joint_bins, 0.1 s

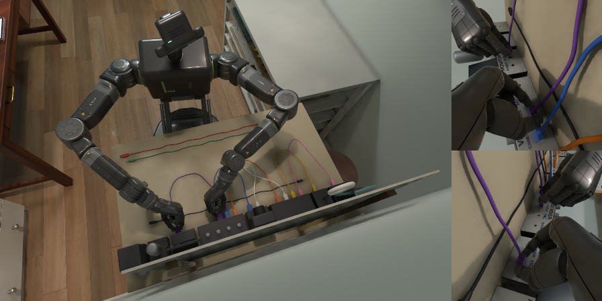R joints 107 33 -99 79 109 -24 -81, 717 -65 37, 77 11 -63, -14 99 1, 5, tips 18 33 124, 15 62 125, 6 45 63, -10 43 56, -22 42 50. L joints 114 38 -107 96 51 -28 -10, 686 99 36, 76 15 -63, -19 98 1, 6, tips 23 -31 125, 16 -59 125, 6 -43 70, -10 -40 62, -22 -39 56. Torso joints 130. Base. Camera 863 45 997, -42 12 -90, 15 99 6

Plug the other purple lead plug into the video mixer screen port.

128 128 128 128 128 128 128 0 128 128 128 128 128 128 128 128 128 128 128 128 128 128 128 129 128 126 128 131 131 125 0 128 128 128 128 128 128 128 128 128 128 128 128 128 128 128 128 128 128 128
